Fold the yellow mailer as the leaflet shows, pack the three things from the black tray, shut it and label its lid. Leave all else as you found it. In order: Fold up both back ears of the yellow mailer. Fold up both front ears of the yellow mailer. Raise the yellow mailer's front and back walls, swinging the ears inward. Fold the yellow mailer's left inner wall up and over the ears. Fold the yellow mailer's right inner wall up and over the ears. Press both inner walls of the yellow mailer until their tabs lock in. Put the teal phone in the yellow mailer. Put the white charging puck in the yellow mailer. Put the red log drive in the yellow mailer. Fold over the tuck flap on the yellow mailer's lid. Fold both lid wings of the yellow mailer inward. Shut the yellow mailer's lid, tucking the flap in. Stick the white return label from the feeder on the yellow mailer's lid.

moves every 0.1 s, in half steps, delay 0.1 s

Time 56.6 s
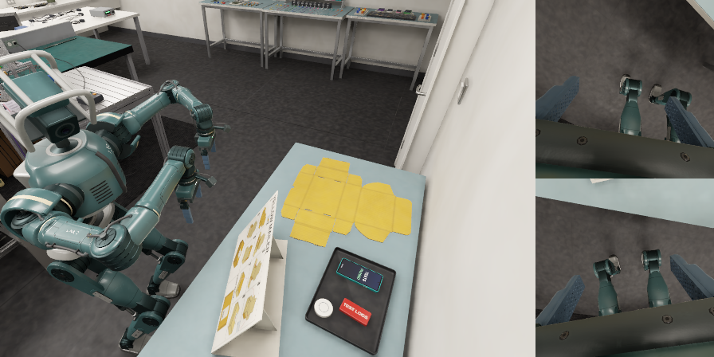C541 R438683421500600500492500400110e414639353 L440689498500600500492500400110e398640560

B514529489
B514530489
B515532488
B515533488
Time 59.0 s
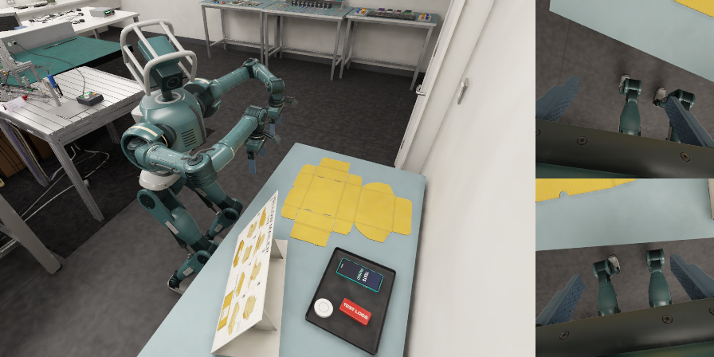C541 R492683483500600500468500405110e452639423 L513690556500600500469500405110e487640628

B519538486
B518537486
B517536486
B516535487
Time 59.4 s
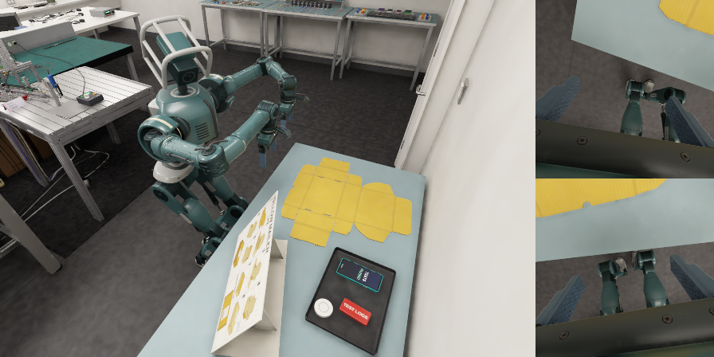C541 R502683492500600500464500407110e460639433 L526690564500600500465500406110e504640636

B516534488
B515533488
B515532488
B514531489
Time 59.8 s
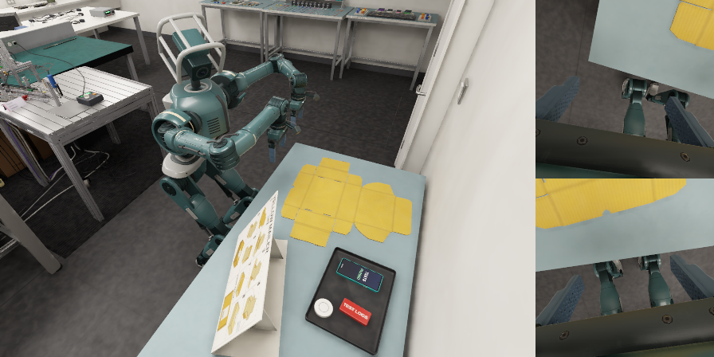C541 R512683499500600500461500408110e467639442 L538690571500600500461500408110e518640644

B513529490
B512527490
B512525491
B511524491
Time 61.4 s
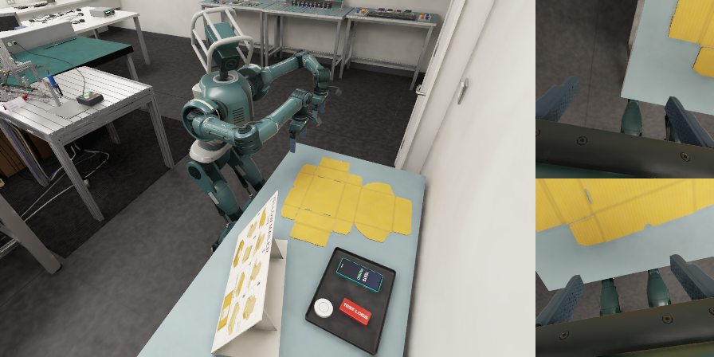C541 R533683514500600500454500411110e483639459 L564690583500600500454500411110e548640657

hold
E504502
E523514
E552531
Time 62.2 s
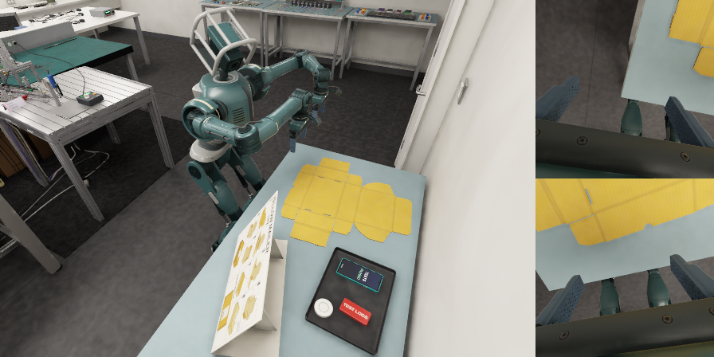C541 R532683514500600500454500411110e483639459 L564689583500600500454500411110e548640657

hold
hold
hold
hold
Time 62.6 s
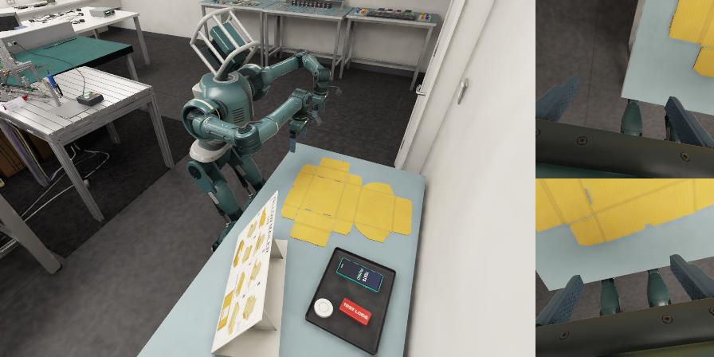C541 R532683514500600500454500411110e483639459 L564689583500600500454500411110e548640657

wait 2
R520510449497498492460 L528508460497498492460
R542522399494498487460 L557516421494496485460
R550530374494498485460 L570520401492496481460
R549528375493496483460 L570520401491496480460
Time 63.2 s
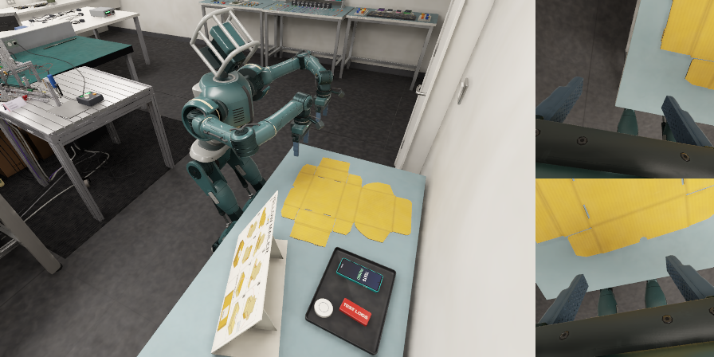C541 R538686500506600497455500411091e477642453 L572692573507600498456501410092e553639646

R546526379492496481460 L569520404489496478460e527498420
R550526376490496483460 L573520402489496478460e523498418
R550528376491496484460 L573520402491496480460
R550526376493496483460 L571520403491496480460
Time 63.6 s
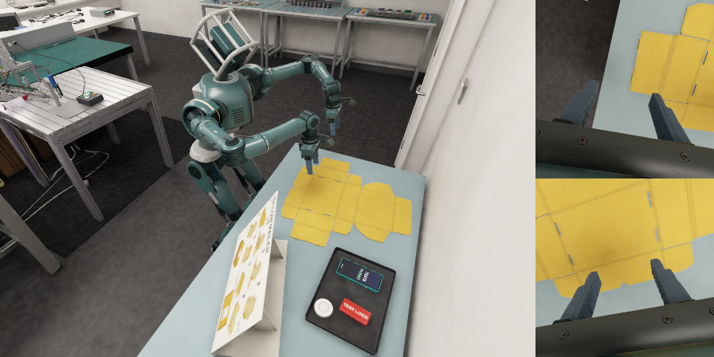C541 R548691474518598492458500409055e470647448 L586696552521597491459501409056e558640628

R548526378493496483460 L569520404491496480460
R550526376492496481460 L569520404491496480460
R551526378492496481467 L567520408489496481466
R549526379492498481500 L559516421490496483500
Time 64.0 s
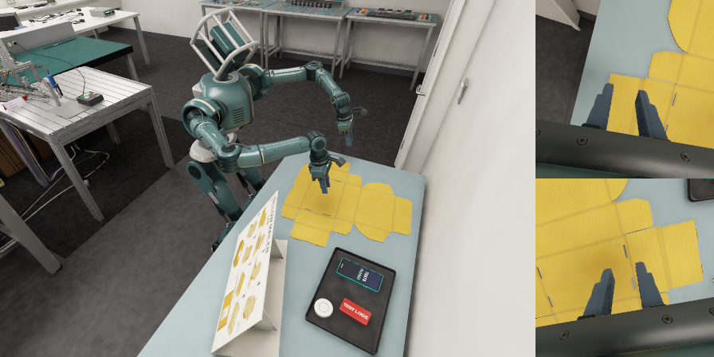C541 R557696451528595488460501408024e468650447 L599700535533594487461501408025e560642614

R548524388491498484500 L535510453495498489500
R543520401492498486500 L514504482498500494500
R527512442496498491500
R512502479
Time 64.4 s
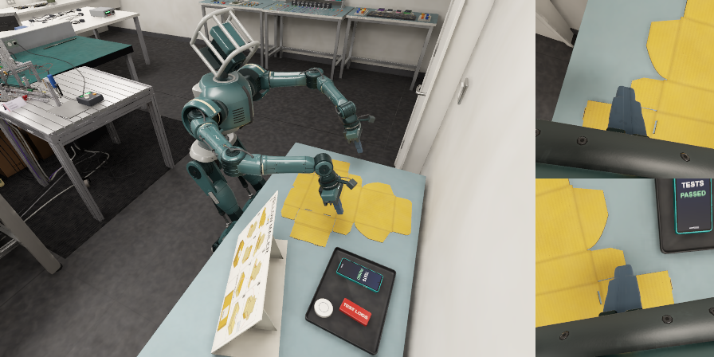C541 R567702425539591484462500408000e472655449 L607703524541590484462500407000e559645603

hold
hold
R501500502
hold
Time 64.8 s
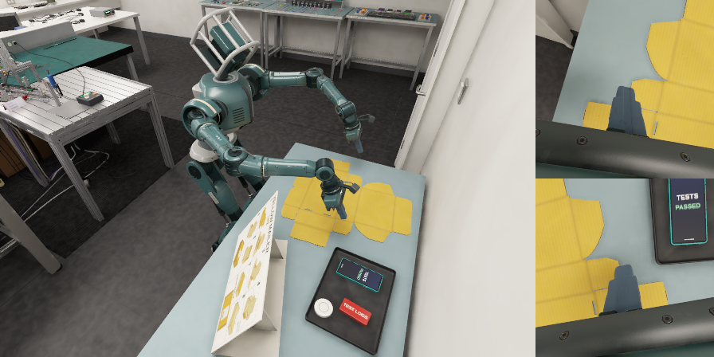C541 R567702425540590483462500407000e472655449 L607702524541590484462500407000e559645604

R501500502
hold
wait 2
R504554499 L501552494
R507606500 L503604490
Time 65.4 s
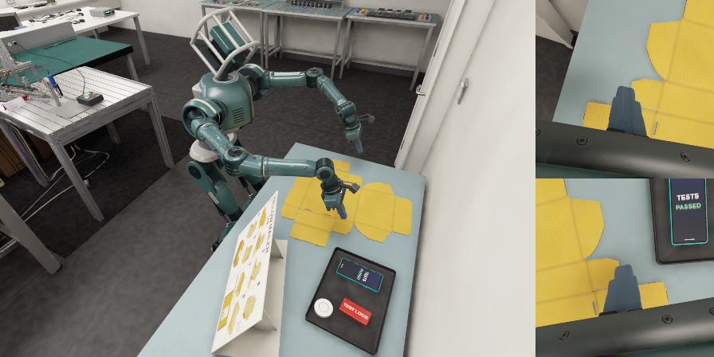C541 R568703425541590483462500407000e472655449 L607703524541590483462500407000e559645604

R507624500 L505624489
R507600500 L504602492
R503574500 L500574497
R500556500 L502554499
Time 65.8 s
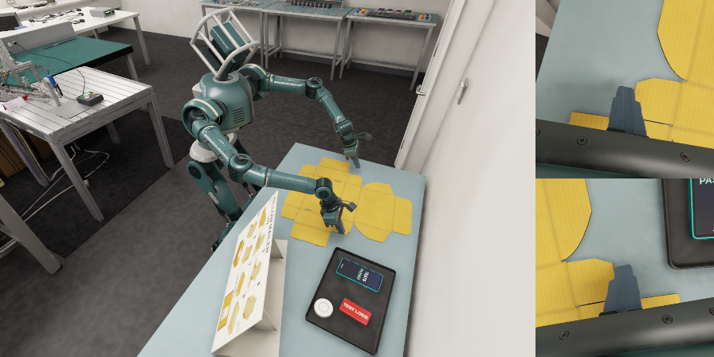C541 R569726425540590484462500407000e475665452 L607726522541590484462500407000e559656599

R500534500 L502534499
R500518500 L500520500
R500516500 L500512500
R500520500 L500514500
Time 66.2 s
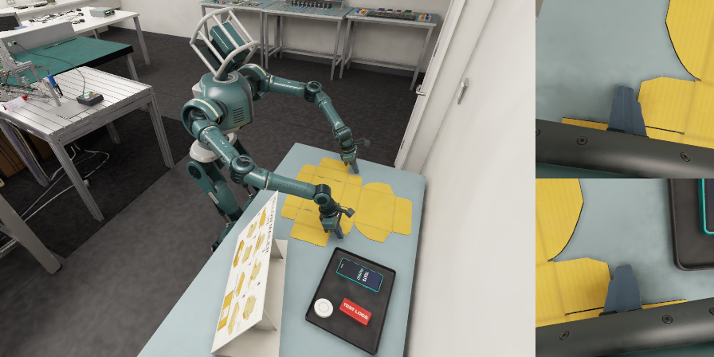C541 R569731425541590483462500408000e476668454 L607732522541590483462500408000e558661598

R500522500
hold
hold
R505516511 L496510488
R509508523 L494506477
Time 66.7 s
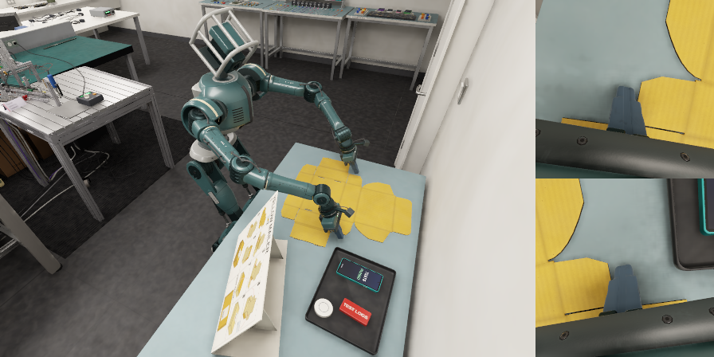C541 R569731425541590483462499408000e476669454 L607732522541590484462500407000e558661597

R511494526 L493494476
R511480522 L493478480
R508458514 L495458486
R509446523 L488446476
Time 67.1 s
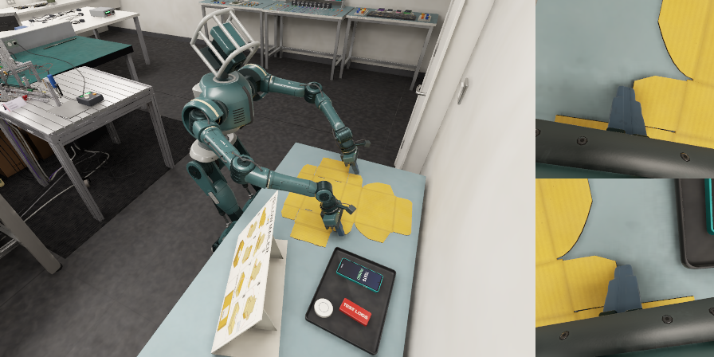C541 R570728427540590482462499408000e476666453 L607728519541590485463501407000e557659595

R514448534 L484448467
R515460536 L483458466
R503490508 L494490492
R490524475 L509524526
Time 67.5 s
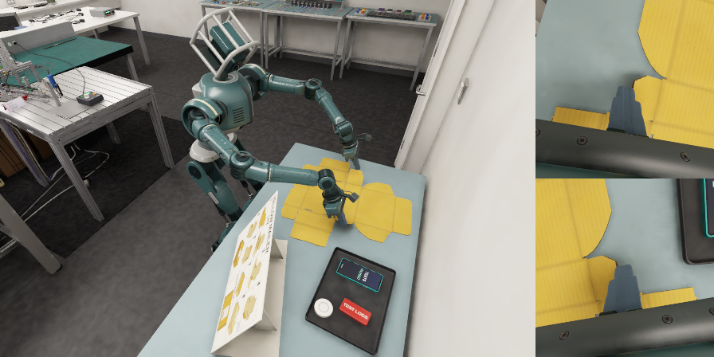C541 R572719431540590483462499408000e476663453 L605720515541590484462501407000e557655593

R485550462 L515552538
R489554471 L512556528
R497538495 L502538506
R507510517 L494510485
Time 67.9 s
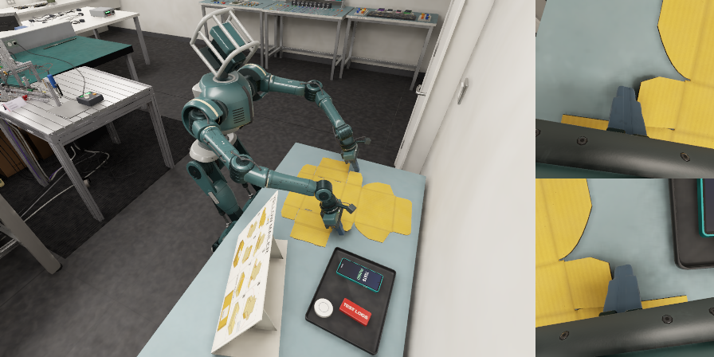C541 R570729426540590484462500407000e476667453 L607730521541590484462500407000e558660597

R512470531 L488472469
R515444538 L485446462
R524442559 L476440441
R532456576 L466454424
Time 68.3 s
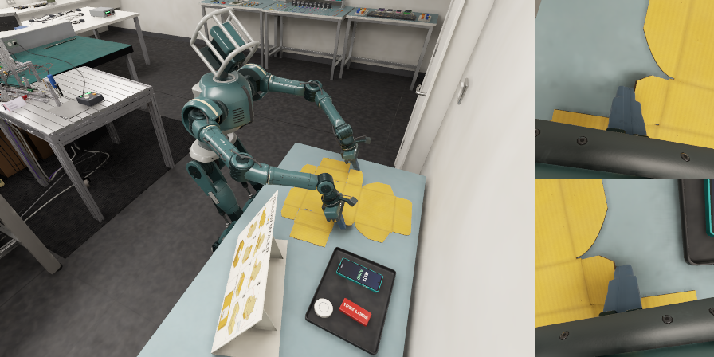C541 R573720433540590483462499408000e477663453 L604721513541590484463501407000e556656591

R536484589 L462482412
R536506585 L466506414
R529532575 L470532426
R523550560 L476552441
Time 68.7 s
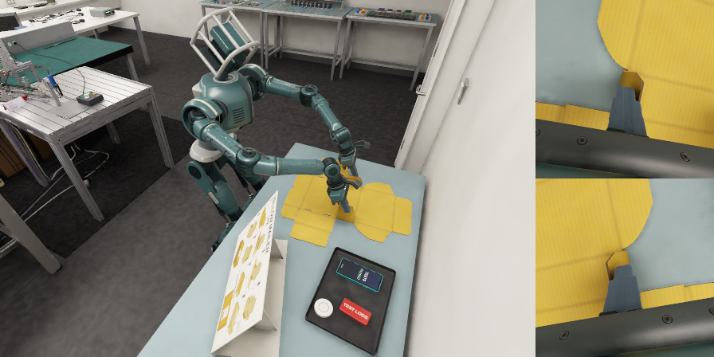C541 R580720451540590483462500407000e483663458 L597721496541590484462500407000e548658574

R515556538 L483556463
R508548519 L492548481
R505530507 L498530494
R502516506 L501516502
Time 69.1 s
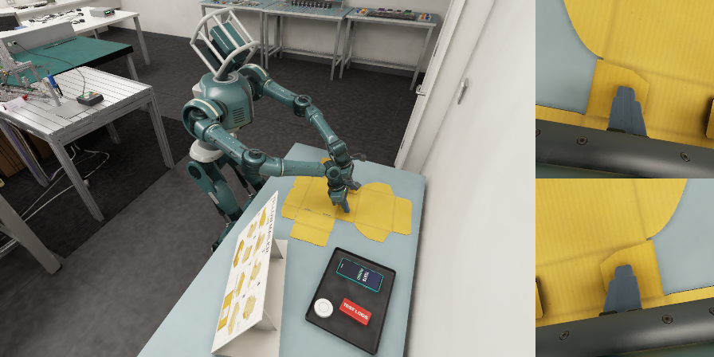C541 R582729456541590483462500408000e486667462 L595730491541589483462500407000e541664566

R499514526500502500500 L502516520501502502500
R499514550501504502500 L504514544501504502500
R498516573502504503500 L506514567501506502500
R497514583504504502500 L506514577501506502500
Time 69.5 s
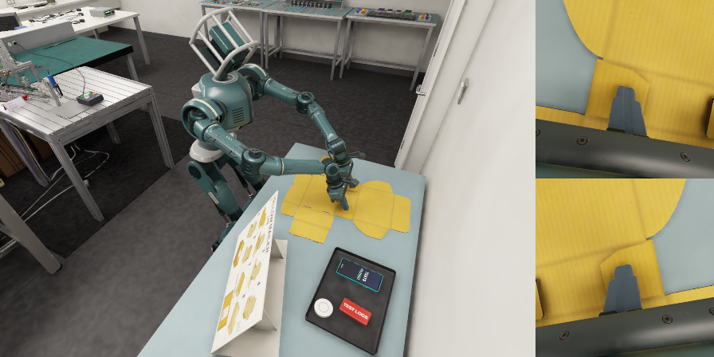C541 R582729463541589481459499409000e487667463 L595730498541589482460500408000e549662577

R495514587504506502500 L506514577501506502500
R497514586502506503500 L506514577502508503500
R497514578502504503500 L505514570502506503500
R497510566502502503500 L504508558502504503500
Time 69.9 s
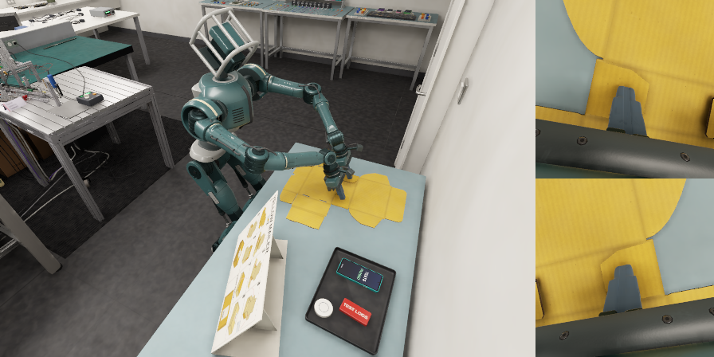C541 R581729479540589479455499411000e490666467 L596730513540589480455500411000e557659594

R497484541505502507500 L502484533505502507500
R495452521507500510500 L497452517505502511500
R483418507509500513500 L485418513506500513500
R459412507509500516500 L466410529509500516500
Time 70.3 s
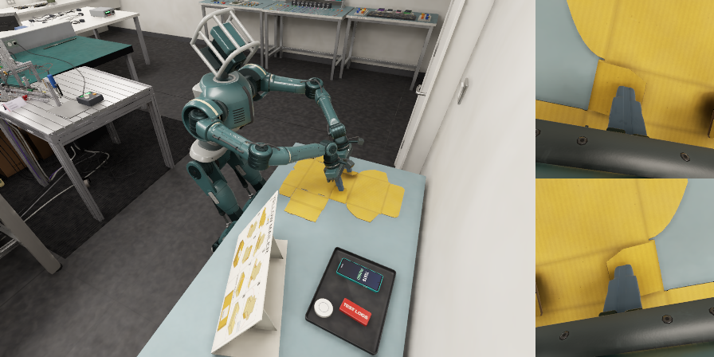C541 R579720485534592482454500411000e491661467 L596721519534592482455500411000e559654600

R426442516510500517500 L441440552510500517500e506450547
R396480520508500519500 L424480573510500517500
R381510506508500519500 L425510592510500517500
R380522490508500519500e433498440 L436522604508500519500
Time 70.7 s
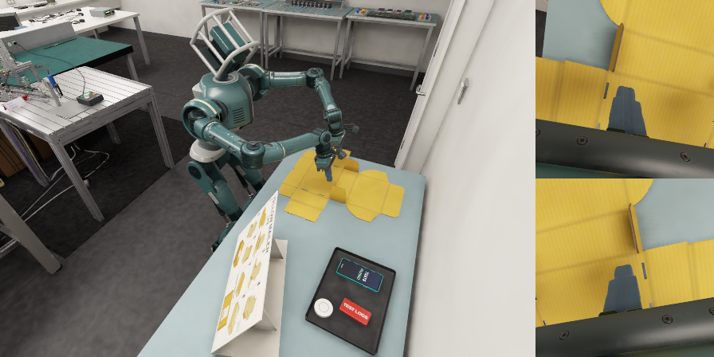C541 R563713488524596488454500411000e486657461 L584714530524596488454500411000e560647608

R381530477508500519500 L448530610508500519500
R381532474510500517500 L452532612510500517500
R380534472511500519500 L452534612511500519500
R381534474509500520500 L453534610511500519500
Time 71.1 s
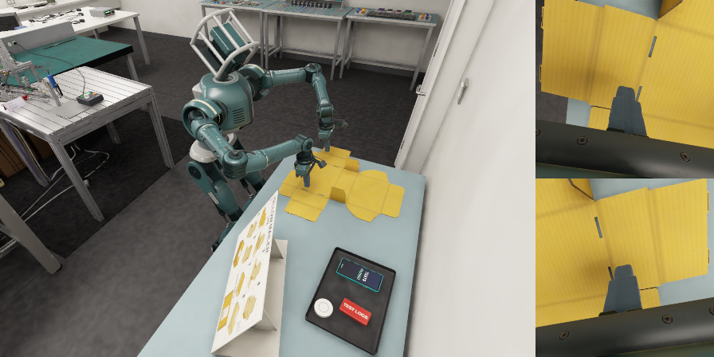C541 R536719483511599495454501411000e467659446 L571720555510599495454500411000e559649632

R389530475508500519500 L456532604509500516500
R402526479506500515500 L462526591508500514500
R439518487504500509500 L476516556
R478508493 L492506520
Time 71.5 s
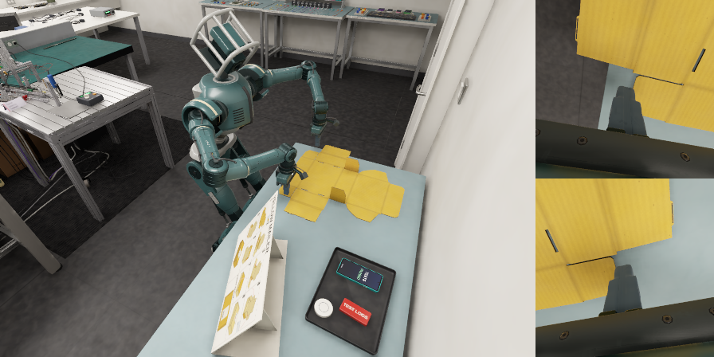C541 R517724479501600499454500411000e455660441 L564725573501600499454500411000e555651644

R499502498 L500502503501500502500
hold
hold
R496522505500502500500 L498522497e504502492
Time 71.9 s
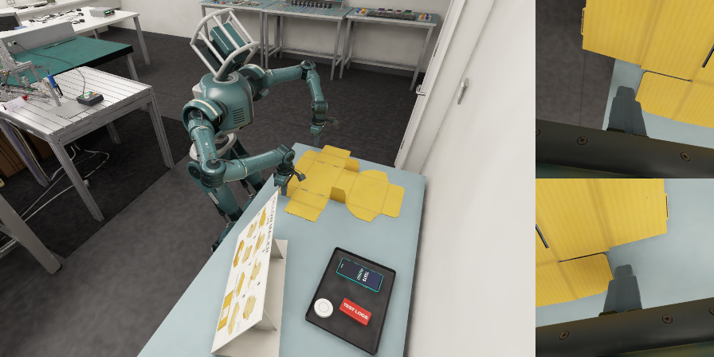C541 R516724478500600500454500411000e452660440 L564725574500600500454500411000e554651646

R493542510 L495542496e505510487
R495548511 L496546498500502500500
R500536510 L495536496
R505518514 L494518487
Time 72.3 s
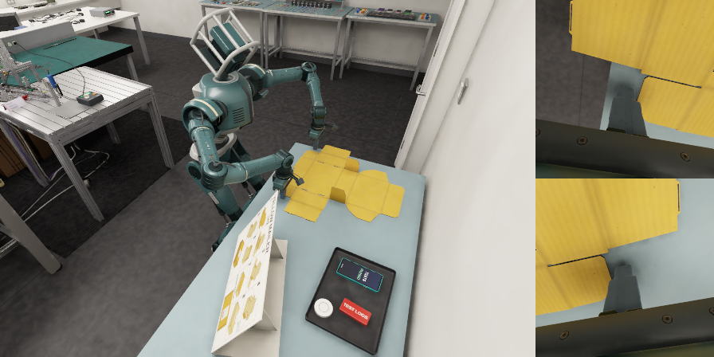C541 R515732480500600500454500411000e453664441 L563733573500600500453500412000e555654644

R509506520 L489508481
R509496520 L489496481
R508480514 L491480484
R508460514 L491460484
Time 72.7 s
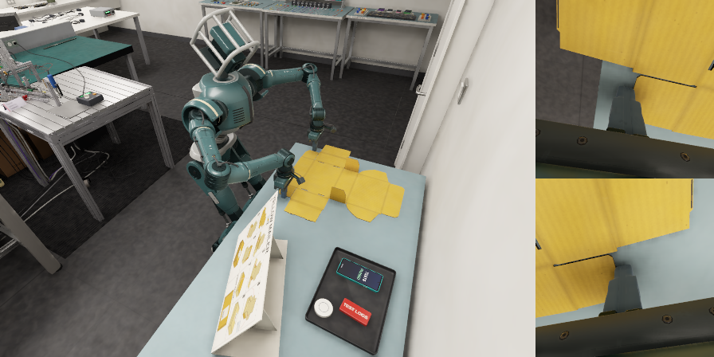C541 R516731482499600499453499412000e456663442 L562732571500600501453501411000e556653642

R510446525 L487448478
R516448533 L481448467
R517460534 L480458465
R504492509 L494490492
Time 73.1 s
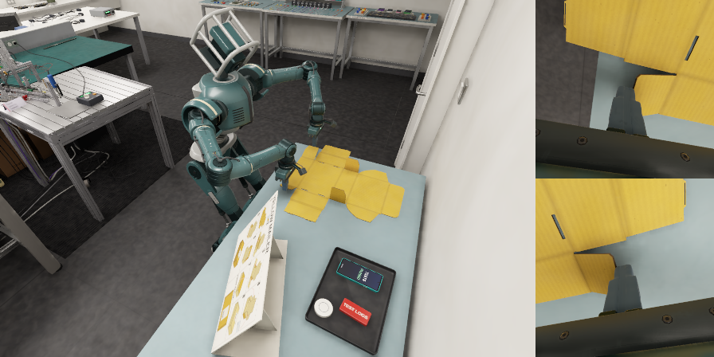C541 R518720486500600498453498412000e459660443 L559721567501600501454502411000e557649640

R487526478 L513528525
R481552467 L518554536
R486556473 L514556527e494516516
R498538494 L503538505
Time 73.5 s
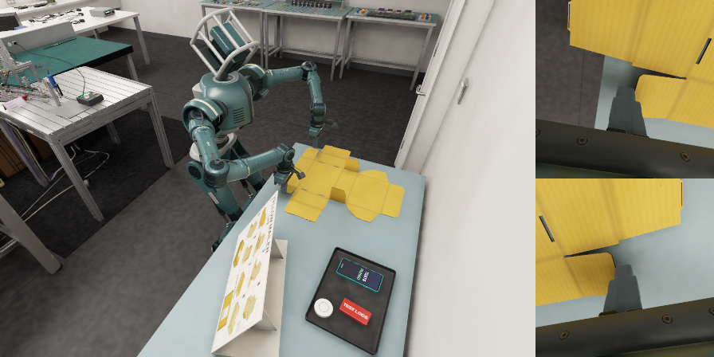C541 R516729482500600500454500411000e454663441 L562730572500600500453500412000e555653644

R508510514 L494508485
R515472528 L485472472
R518446536 L479446463
R528440556e553470519 L470440443
